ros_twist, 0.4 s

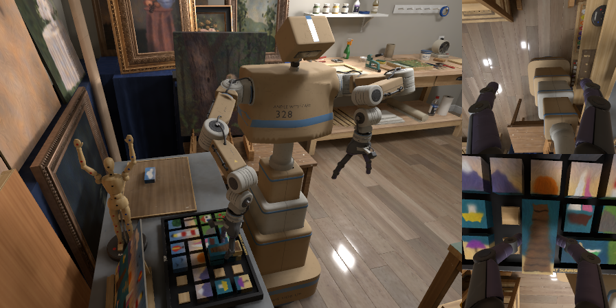R 458 -408 810, 0 -20 -98, -100 0 0, 46, tips 0 -31 146, 0 31 146. L 397 105 1022, 0 0 -100, 0 -100 0, 126, tips 0 75 146, 0 -74 147. Base. Camera 1187 -590 1648, -83 23 -50, 25 97 2

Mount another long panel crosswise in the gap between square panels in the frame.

right_twist: {linear: {x: 0.000, y: 0.000, z: 0.001}, angular: {x: 0.00, y: 0.00, z: 0.00}}
right_gripper: {position: 0.031}
right_thumb: {thumb_x: 0.000, thumb_y: 0.000, thumb_z: 0.000}
right_index: {index_x: 0.000, index_y: 0.000, index_z: 0.000}
left_twist: {linear: {x: -0.002, y: 0.000, z: 0.001}, angular: {x: 0.00, y: 0.00, z: 0.00}}
left_gripper: {position: 0.126}
left_thumb: {thumb_x: 0.000, thumb_y: 0.000, thumb_z: 0.000}
left_index: {index_x: 0.000, index_y: 0.000, index_z: 0.000}
cmd_vel: {linear: {x: 0.129, y: 0.000}, angular: {z: -0.003}}
